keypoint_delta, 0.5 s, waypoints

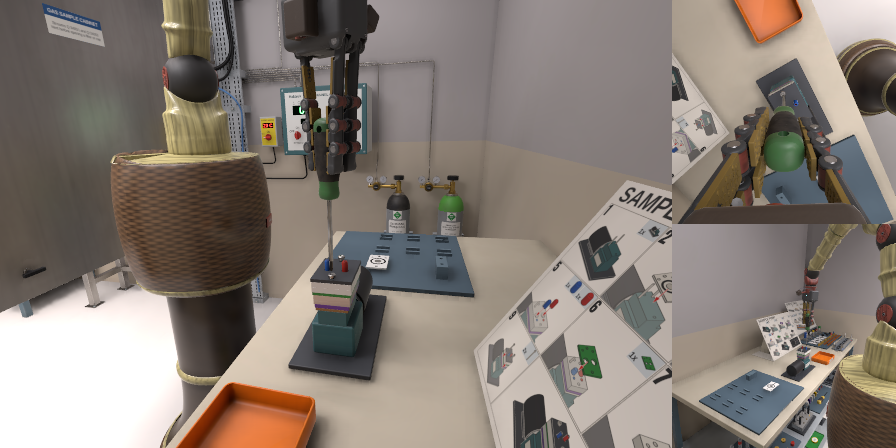R -11 33 430, 0 100 1, -77 -1 64, 30. Camera 336, -1 28 96, 100 3 0

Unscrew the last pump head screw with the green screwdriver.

R501499497456500513545500487
